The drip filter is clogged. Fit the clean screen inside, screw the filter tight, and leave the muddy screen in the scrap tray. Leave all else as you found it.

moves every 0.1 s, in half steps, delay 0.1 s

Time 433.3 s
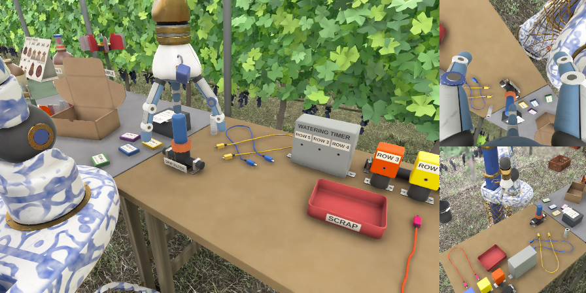C529 R482550369500600500403500526142t500418647i571541647m429541647e409467339

hold
B499498498
B497492491
B494484482
B492476473
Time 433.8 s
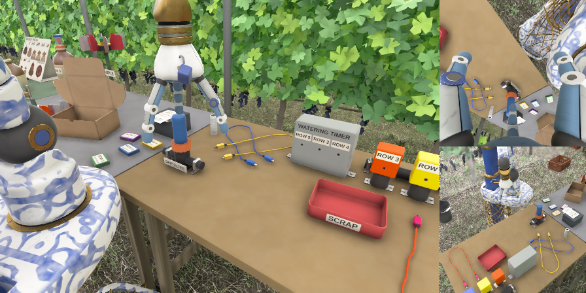C529 R485550365500600500404500529142t500418647i571541647m429541647e412467337

B489469466
B487464460
B485461456
B484458453
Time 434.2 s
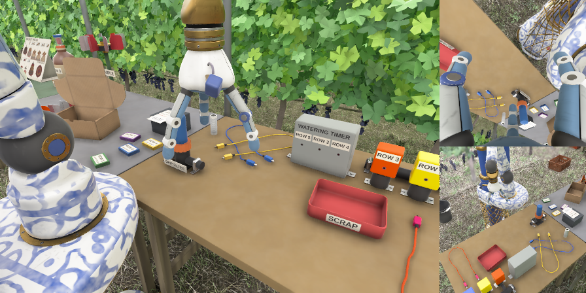C529 R500550346500600500408500539142t500418647i571541647m429541647e424467327

B484458453
B484459454
B485461456
B487465461
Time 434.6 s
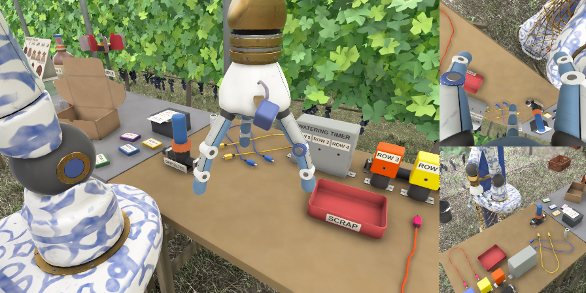C529 R515550321500600500414500552142t500418647i571541647m429541647e436467312

B489471467
B492477474
B495485483
B497493492
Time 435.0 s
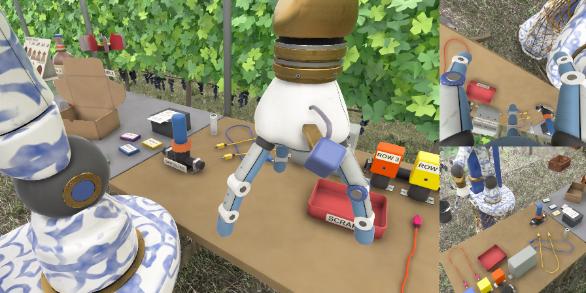C529 R522550305500600500419500559142t500418647i571541647m429541647e443467304

hold
hold
hold
hold
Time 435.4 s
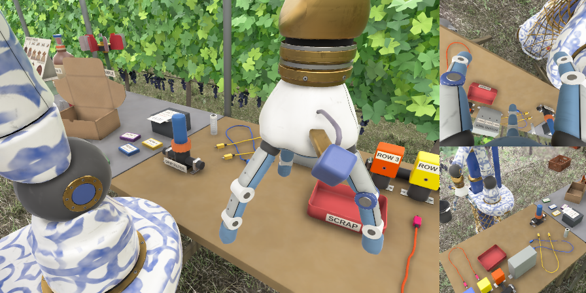C529 R521550305500600500419500559142t500418647i571541647m429541647e443467303

hold
R495500512500504500500t500504500i496498500m504498500
R489502526500510500500t500510500i492495500m508495500
R477502551500518500500t500512500i490494500m510494500
R467504574500526500500t500510500i491495500m509495500
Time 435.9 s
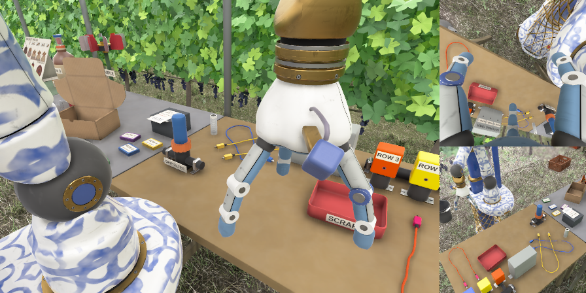C529 R520550309500600500422500563134t500425647i565537647m435537647e441467302

R458504595500534500500t500507500i491495500m509495500
R453506607500540500500t500506500i491495500m509495500
R449506616503542501500t500505500i491495500m509495500
R448506619503542501500t500506500i491495500m509495500
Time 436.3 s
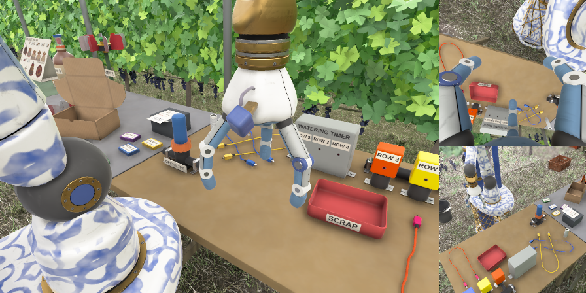C529 R511552330501600499441501581110t500435647i554531647m446531647e437468302

R448508619503542501500t500507500i497498500m503498500
R448508619503542501500t500508500i497498500m503498500
R447506621503542501500t500499500i495497500m505497500
R448506619504542503500t500510500i480488497m520488497
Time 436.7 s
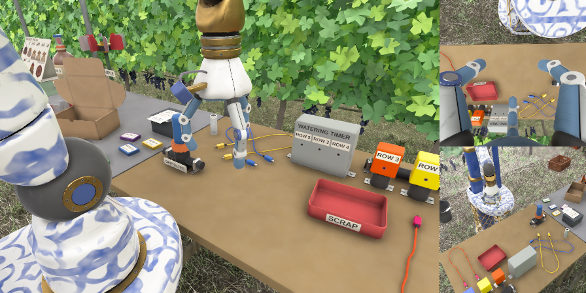C529 R498553359501600499473502596095t500443647i547527647m453527647e440466308

R448506619504542503500t500501500i499500500m501500500
R449506620503542501500t500505500i498499500m502499500
R448508623503544501500t500499500i510506501m490506501
R449508620503542501500
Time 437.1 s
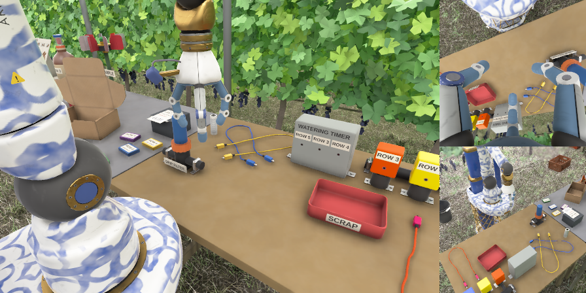C529 R487555385501600499505501600084t500447647i542524647m458524647e447465320

R448506619503542501500
R447506621503542501500t500499499
R449506620503542501500
R450508618503542501500
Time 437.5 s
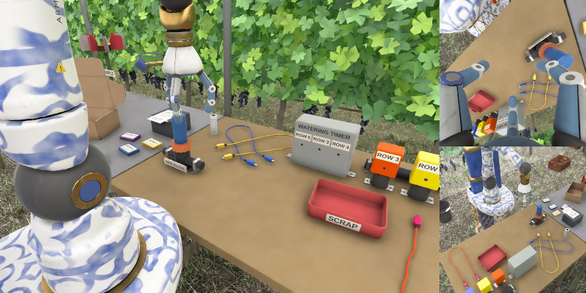C529 R476556410501600498535501594092t500446647i546527647m454527647e455466337

R453506607504538500500
R461506589504530500500
R474504562503522501500
R484502538503514501500
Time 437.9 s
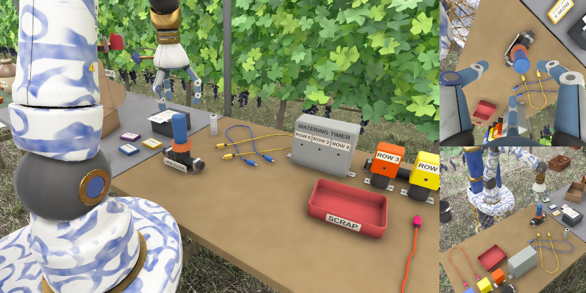C529 R468557428501600499554501584092t500446646i547527647m453527647e458471352

R493500517
hold
hold
hold
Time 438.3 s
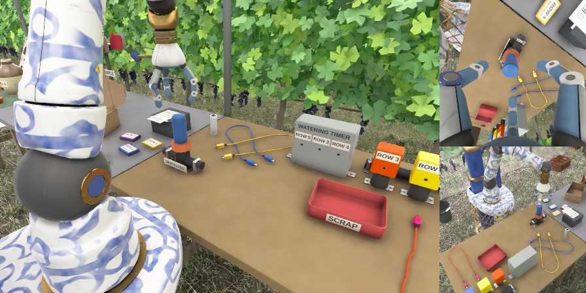C529 R467557431500600500558500582092t500446646i547527647m453527647e459472353

hold
R502506499500514500500
R506512499500534500500
R510524497500560500500
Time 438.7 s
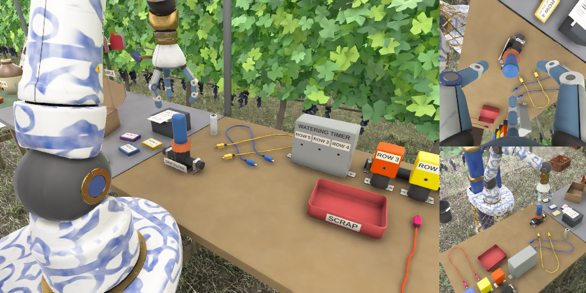C529 R468559431500600500571500570092t500446646i547527647m453527647e458472354

R512532493500582500500
R512538493500594500500
R511540494500600500500
R507540496502602499500
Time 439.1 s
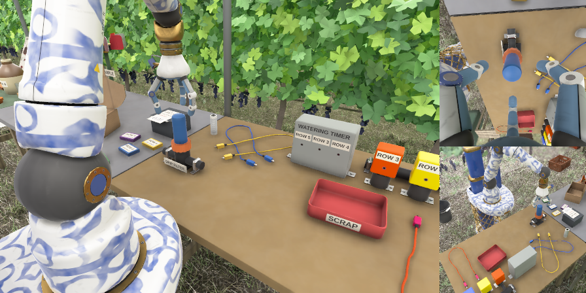C529 R470567430500600499599500517092t500446646i547527647m453527647e458473356

R505540497502600499500
R501540497500600500500
R500540500500602500500
R500540500499602498500
